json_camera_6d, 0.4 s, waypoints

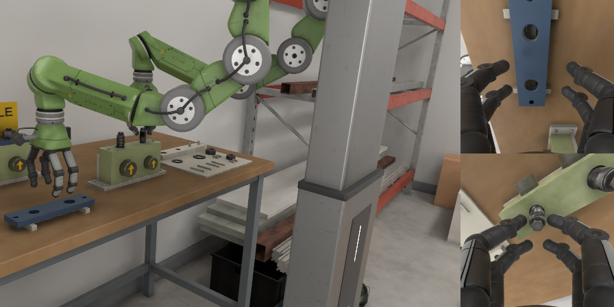R -278 -75 1317, -8 96 26, -89 4 -45, 24, tips 19 -20 147, 18 20 147, -18 15 145, -18 -14 145. L -421 74 993, -8 96 25, -82 -21 54, 70, tips 18 44 147, 18 -42 147, -18 -42 147, -18 43 147. Base. Camera 426, 9 -96 -25
{"right": {"position": [-0.278, -0.075, 1.317], "rotation": [0.441, 0.263, -0.858, -0.894, 0.045, -0.446], "gripper": 0.024, "thumb": [0.019, -0.020, 0.147], "index": [0.018, 0.020, 0.147], "middle": [-0.018, 0.015, 0.145], "ring": [-0.018, -0.014, 0.145]}, "left": {"position": [-0.421, 0.074, 0.993], "rotation": [-0.573, 0.161, -0.804, -0.815, -0.213, 0.538], "gripper": 0.070, "thumb": [0.018, 0.044, 0.147], "index": [0.018, -0.042, 0.147], "middle": [-0.018, -0.042, 0.147], "ring": [-0.018, 0.043, 0.147]}, "base": [0.000, 0.000, 0.000]}

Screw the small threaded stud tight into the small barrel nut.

{"right": {"position": [-0.287, -0.073, 1.305], "rotation": [0.979, 0.128, -0.156, -0.183, 0.236, -0.954], "gripper": 0.024, "thumb": [0.019, -0.020, 0.146], "index": [0.018, 0.021, 0.147], "middle": [-0.018, 0.019, 0.146], "ring": [-0.018, -0.020, 0.147]}, "left": {"position": [-0.421, 0.074, 0.993], "rotation": [-0.573, 0.161, -0.804, -0.815, -0.213, 0.538], "gripper": 0.070, "thumb": [0.018, 0.043, 0.147], "index": [0.018, -0.043, 0.147], "middle": [-0.018, -0.043, 0.147], "ring": [-0.018, 0.043, 0.147]}, "base": [0.000, 0.000, 0.000]}
